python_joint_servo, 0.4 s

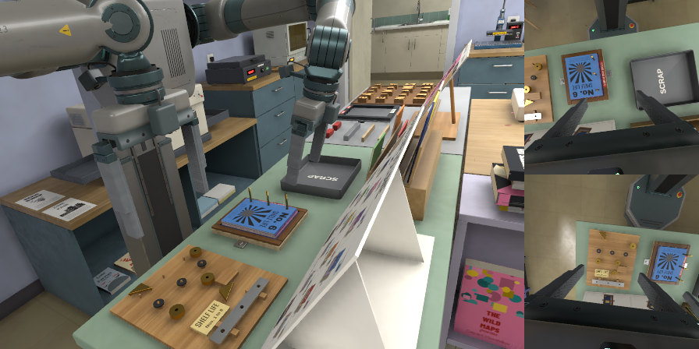R joints 92 66 -90 120 91 -91 53, 504 -370 186, 0 0 -100, 0 100 0, 128. L joints 95 7 -108 81 -68 78 -108, 567 -44 119, -25 -1 -97, -4 100 0, 116. Torso joints 781. Camera 891 -651 431, -53 73 -42, 83 54 -11
right.servo_j([1.599, 1.159, -1.573, 2.091, 1.590, -1.583, 0.931])
right.gripper.move(0.128)
left.servo_j([1.655, 0.123, -1.882, 1.422, -1.194, 1.354, -1.891])
left.gripper.move(0.116)
torso.move(0.781)

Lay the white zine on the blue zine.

right.servo_j([1.595, 1.160, -1.575, 2.090, 1.585, -1.579, 0.930])
left.servo_j([1.796, 0.378, -1.954, 1.745, -1.496, 1.225, -1.769])
torso.move(0.783)
